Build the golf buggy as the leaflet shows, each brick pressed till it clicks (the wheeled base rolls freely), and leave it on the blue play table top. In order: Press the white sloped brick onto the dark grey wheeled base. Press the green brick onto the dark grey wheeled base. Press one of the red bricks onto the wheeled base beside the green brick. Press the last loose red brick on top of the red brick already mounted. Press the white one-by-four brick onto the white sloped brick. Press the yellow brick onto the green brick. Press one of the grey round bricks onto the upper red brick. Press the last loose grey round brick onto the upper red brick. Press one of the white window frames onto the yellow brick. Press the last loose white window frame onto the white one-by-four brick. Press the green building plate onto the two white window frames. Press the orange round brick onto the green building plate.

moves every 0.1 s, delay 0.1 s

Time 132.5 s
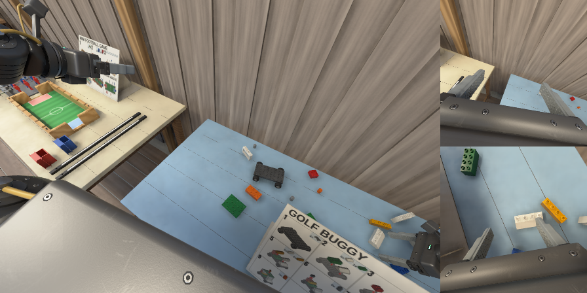C550 R639665284467588535573500569084e656561212 L430556369538548579591498458110e352523278

R511503513502503501500
R505502505
hold
hold
hold
R498511502
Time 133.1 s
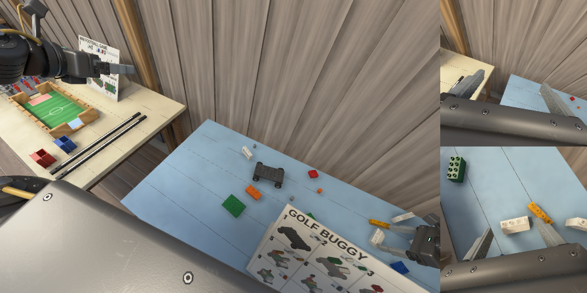C550 R643666289467586538575500566084e656563217 L430556369538548579591498458110e352523278

R497522504
R497524504
R500518502
R500509500
R500503499
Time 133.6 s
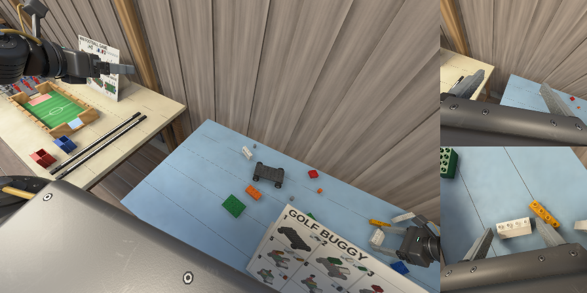C550 R642674290466586537575500566084e655568221 L430556369538548579591498458110e352523278

hold
hold
hold
R500500500500500500460
R500500500500500500460
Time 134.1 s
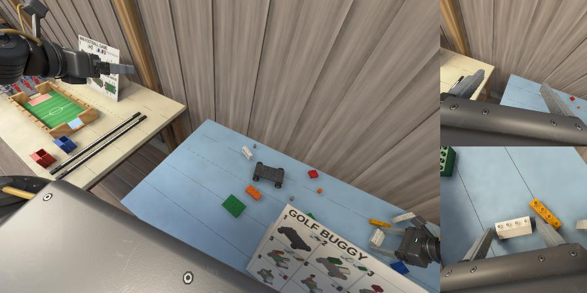C550 R642675290467586538575500566084e654568221 L430556369538548579591498458110e352523278

R500500500500500500460
R500500500500500500460
R500500500500500500460
R500500500500500500490
R500500500500500500490
R500500500500500500490
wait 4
R500488500
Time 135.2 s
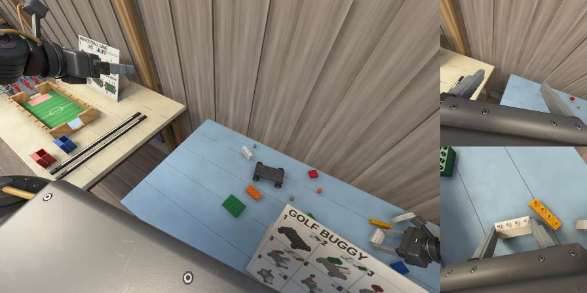C550 R642675290467586538575500566063e654568221 L430556369538548579591498458110e352523278

R498476502
R484469513500497500500e503481502
R468471526500493500500
R457477535500491500500
R454482538500491500500
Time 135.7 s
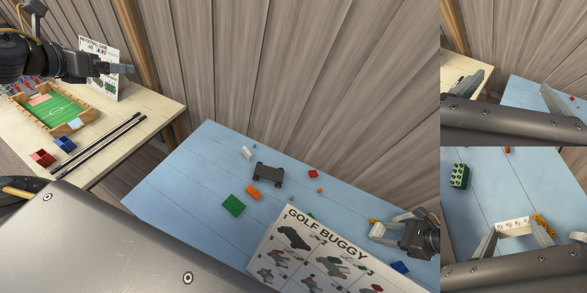C550 R636665295465586537572500569063e655562223 L430555369538548579591498458110e352523279

R453487538500491500500
R453491537500491500500
R452493538500491500500
R452495538500491500500e483500550
R453497539500491500500
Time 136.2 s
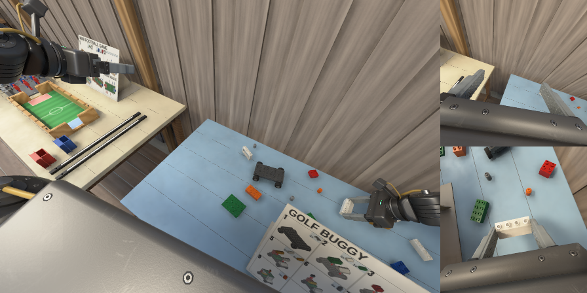C550 R612658314460586531561500579063e651562242 L430555369538548579591498458110e352523278

R452498539500491500500
R452501538500491500500
R452502538500491500500
R452504538500491500500
R453506537500492500500
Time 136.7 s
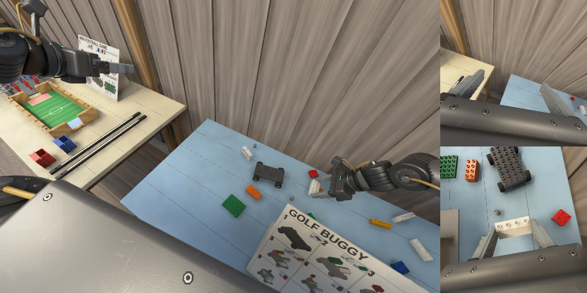C550 R589658332456587524548500588063e638563267 L430555369538548579591498458110e352523278

R458508534500492500500
R464508529501493500500
R472508522501495500500
R479507516501496500500
R487505511
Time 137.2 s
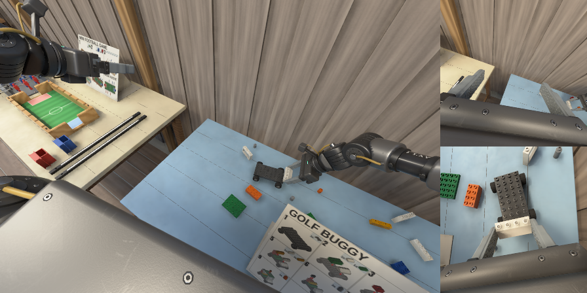C550 R570661347453586518536500593063e620568285 L430556369538548579591498458110e353523278

R492503507500499500500
R497502503
R499501501
hold
hold
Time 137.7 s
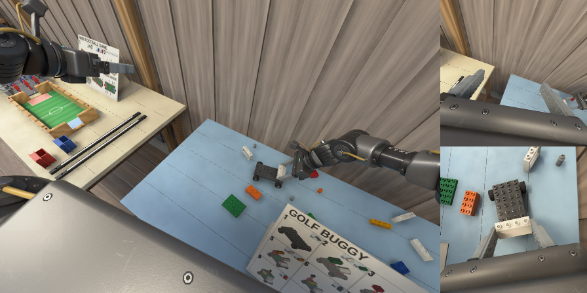C550 R565663351453586517534500594063e615569288 L430555369538548579591498458110e353523278

R500503499
R500506498500499500500
R500506498
R501504499
R501503500
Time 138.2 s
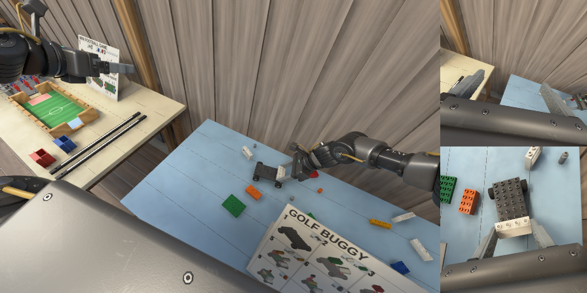C550 R565665351453586516533500594063e614571288 L430555369538548579591498458110e353523278

R500503500
R500502500
hold
hold
R500508500
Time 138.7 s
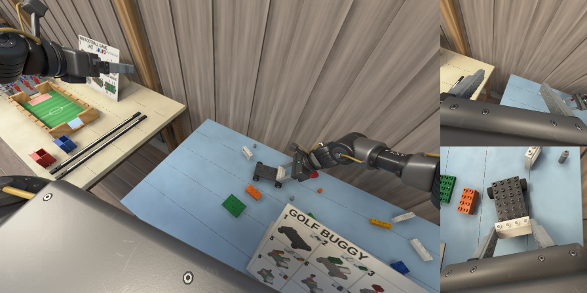C550 R565666351452586517533500594063e614571288 L430555369538548579591498458110e353523278

R500512500500500500500
R501514499
R502514499
R502507499
R502503499
